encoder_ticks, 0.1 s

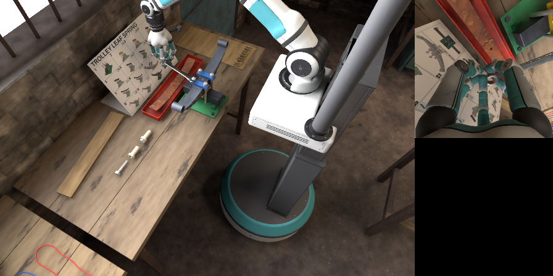R joints 4 50 78 3 59 -95, 671 -26 1010, -12 5 -99, 1 100 5, 24, tips 0 -14 144, 18 -5 144, 13 37 149, -5 4 141, -16 -2 146. Torso joints 811. Base. Camera 33 795 1923, 24 -47 -85, -89 -45 0
2089,2615,2933,2081,2723,972,24,0,-14,144,18,-5,144,13,37,149,-5,4,141,-16,-2,146,811,0,0,2048

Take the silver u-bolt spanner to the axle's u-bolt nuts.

2090,2614,2934,2075,2722,970,9,0,-11,142,14,-4,142,7,9,140,-3,6,141,-9,3,141,811,0,0,2048
